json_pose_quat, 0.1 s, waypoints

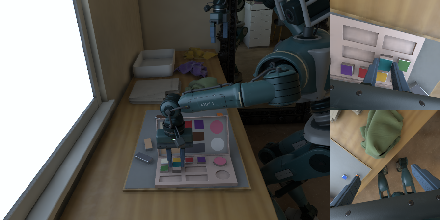R 416 16 312, 0 0 -100, 0 -100 0, 110. L 214 650 51, -1 0 -100, 80 60 0, 27. Base. Camera -246 1193 605, 60 -66 -45, -77 -64 -8
{"right": {"position": [0.416, 0.016, 0.312], "rotation": [0.000, -1.000, 0.000, 0.000], "gripper": 0.110}, "left": {"position": [0.214, 0.650, 0.051], "rotation": [0.004, -0.446, -0.895, 0.000], "gripper": 0.027}, "base": [0.000, 0.000, 0.000]}

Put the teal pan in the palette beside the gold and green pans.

{"left": {"gripper": 0.024}}
